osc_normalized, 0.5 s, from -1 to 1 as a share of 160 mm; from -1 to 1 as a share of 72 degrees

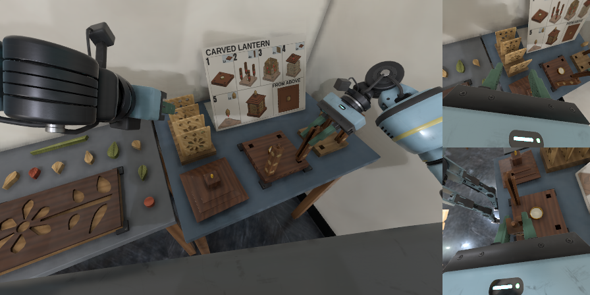R 479 -301 153, -19 69 -69, 96 27 0, 24. L 489 91 296, 68 -21 -70, -31 -95 -1, 55. Base. Head -7 52. Camera 167 -9 550, 61 -7 -79, -12 -99 0

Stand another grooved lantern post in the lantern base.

[0.002, -0.014, -0.050, -0.020, 0.003, 0.001, 0.99, 0.000, 0.000, 0.000, 0.000, 0.000, 0.000, -0.01, 0.000, 0.000, 0.000, 0.000, 0.000]
